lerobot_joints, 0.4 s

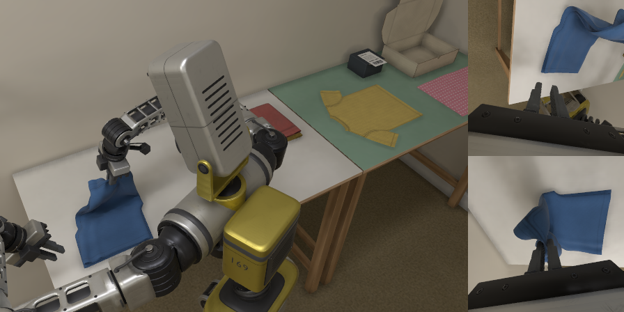R joints 96 19 -92 103 -99 86 17, 445 -12 150, 27 2 -96, -89 39 -24, 8. L joints 79 65 -84 97 119 -83 5, 399 241 110, -22 -52 -83, -34 -75 56, 18. Torso joints 391. Base. Camera -341 577 1100, 39 -63 -67, -83 -56 4
{"right_j1.pos": 96.5, "right_j2.pos": 19.2, "right_j3.pos": -92.2, "right_j4.pos": 102.6, "right_j5.pos": -99.4, "right_j6.pos": 85.5, "right_j7.pos": 17.1, "right_grip.pos": 7, "left_j1.pos": 78.9, "left_j2.pos": 65.1, "left_j3.pos": -83.5, "left_j4.pos": 97.1, "left_j5.pos": 119.2, "left_j6.pos": -82.8, "left_j7.pos": 4.7, "left_grip.pos": 17, "t1.pos": 390.6, "forward.pos": 0.0, "left.pos": 0.0, "turn_left.pos": 0.0}

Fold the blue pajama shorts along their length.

{"right_j1.pos": 96.4, "right_j2.pos": 18.9, "right_j3.pos": -92.2, "right_j4.pos": 100.8, "right_j5.pos": -99.3, "right_j6.pos": 85.3, "right_j7.pos": 15.6, "right_grip.pos": 4, "left_j1.pos": 78.9, "left_j2.pos": 65.1, "left_j3.pos": -83.5, "left_j4.pos": 97.1, "left_j5.pos": 119.2, "left_j6.pos": -82.8, "left_j7.pos": 4.7, "left_grip.pos": 17, "t1.pos": 390.6, "forward.pos": -6.1, "left.pos": 0.0, "turn_left.pos": 0.0}
